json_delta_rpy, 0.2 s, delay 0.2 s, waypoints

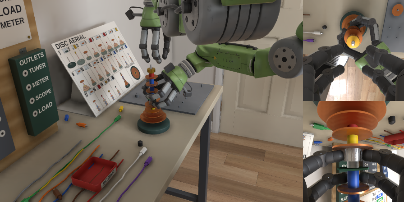R 598 -52 104, 31 80 -51, -93 36 0, 21, tips 18 -19 131, 18 18 131, -18 15 130, -18 -15 130. L 575 -78 251, -1 0 -100, 43 -90 -1, 32, tips 19 26 146, 18 -22 146, -18 -22 146, -18 22 147. Base. Camera -74 488 520, 69 -57 -44, -65 -76 -4

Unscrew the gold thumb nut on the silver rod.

{"right": {"position": {"x": -0.7, "y": 0.7, "z": 0.9}, "rotation": {"roll": -0.1, "pitch": 0.4, "yaw": -0.1}, "grip": 0.14, "thumb": {"thumb_x": 0.0, "thumb_y": 1.3, "thumb_z": -1.3}, "index": {"index_x": 0.0, "index_y": -2.5, "index_z": -0.9}, "middle": {"middle_x": 0.0, "middle_y": -0.4, "middle_z": -0.6}, "ring": {"ring_x": 0.0, "ring_y": 0.4, "ring_z": -0.4}}, "left": {"position": {"x": -0.6, "y": -0.3, "z": -6.0}, "rotation": {"roll": -0.3, "pitch": -0.4, "yaw": 0.3}, "thumb": {"thumb_x": 0.0, "thumb_y": -2.0, "thumb_z": 0.0}, "index": {"index_x": 0.0, "index_y": -1.1, "index_z": 0.3}, "middle": {"middle_x": 0.0, "middle_y": -1.1, "middle_z": 0.3}, "ring": {"ring_x": 0.0, "ring_y": 1.3, "ring_z": 0.3}}, "base": {"forward": 0.1, "left": -0.1, "turn_left": 0.0}}
